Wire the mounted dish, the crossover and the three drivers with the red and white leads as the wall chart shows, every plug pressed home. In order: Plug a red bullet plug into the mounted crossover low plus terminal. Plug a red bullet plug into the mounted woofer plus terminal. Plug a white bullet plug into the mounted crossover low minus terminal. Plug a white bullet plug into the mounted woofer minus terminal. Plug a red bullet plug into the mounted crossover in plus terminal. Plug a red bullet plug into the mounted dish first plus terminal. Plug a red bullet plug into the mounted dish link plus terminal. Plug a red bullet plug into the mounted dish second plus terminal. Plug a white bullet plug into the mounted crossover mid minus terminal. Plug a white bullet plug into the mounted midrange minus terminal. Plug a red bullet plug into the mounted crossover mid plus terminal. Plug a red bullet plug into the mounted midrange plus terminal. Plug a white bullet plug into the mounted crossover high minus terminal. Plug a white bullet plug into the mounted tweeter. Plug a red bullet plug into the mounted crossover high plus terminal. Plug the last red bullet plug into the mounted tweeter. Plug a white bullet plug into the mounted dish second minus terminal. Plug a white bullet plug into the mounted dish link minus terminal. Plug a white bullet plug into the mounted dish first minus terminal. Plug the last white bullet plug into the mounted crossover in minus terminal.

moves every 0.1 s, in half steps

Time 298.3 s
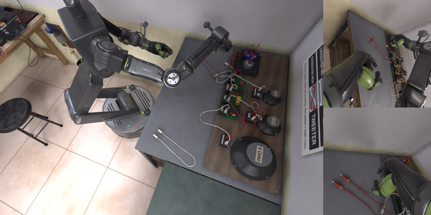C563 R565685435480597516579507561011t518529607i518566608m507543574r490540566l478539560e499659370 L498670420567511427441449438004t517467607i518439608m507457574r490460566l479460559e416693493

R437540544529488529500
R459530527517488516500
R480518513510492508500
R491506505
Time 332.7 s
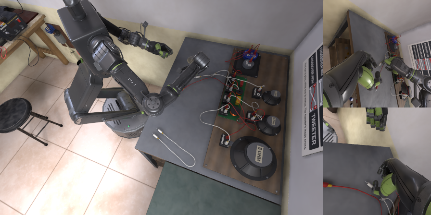C563 R531691404520598505471501596012t518528607i518565607m507544574r490539564l479539559e479650328 L498670420567511427441449437004t517467607i518439608m507457574r490460566l479460559e416693493

hold
Rr500501501
Rr500501501
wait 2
B500500498
B500500494
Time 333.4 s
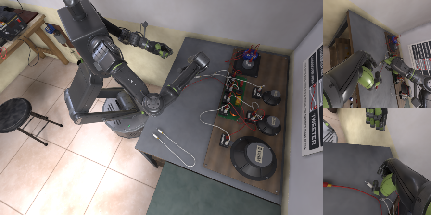C563 R532691404520598505471501596011t518528607i518565607m507544574r490540566l478539559e479650328 L498670420567511427441449438004t517467607i518439608m507457574r490460566l479460559e416693493

B500499488
B500498482
B499498475
B499497468
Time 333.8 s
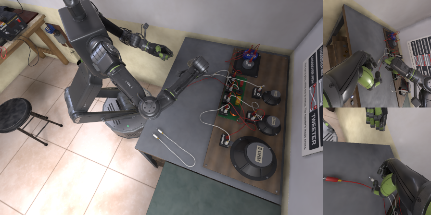C563 R531691397520598504476501597011t518528607i518565607m507544574r490540566l478539559e475650323 L498670414564511424438449441004t517467607i518439608m507457574r490460566l479460559e420693491

B499497461
B499496455
B499496450
B500496444
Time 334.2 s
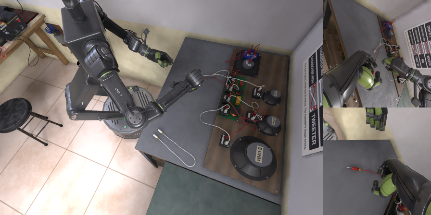C563 R526691377520598502489501599011t518528607i518565607m507544574r490540566l478539559e461650312 L496670398553511416431449449004t517467607i518439608m507457574r490460566l479460559e428693485

B499495440
B499495434
B499494431
B499494427
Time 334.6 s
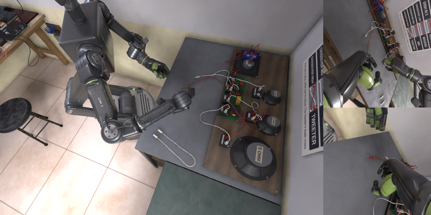C563 R515691349520598498508501600011t518528607i518565607m507544574r490540566l478539559e438650298 L490670376536511407422449464004t517467607i518439608m507457574r490460566l479460559e440693475

B498494424
B498494420
B499493418
B499493416
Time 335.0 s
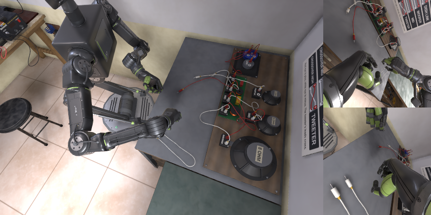C563 R494691320519598493531501595011t518528607i518565607m507544574r490540566l478539559e408650288 L476670352513511402416449483004t517467607i518439608m507457574r490460566l479460559e451693459

B498493415
B498493414
B499493414
B499494414
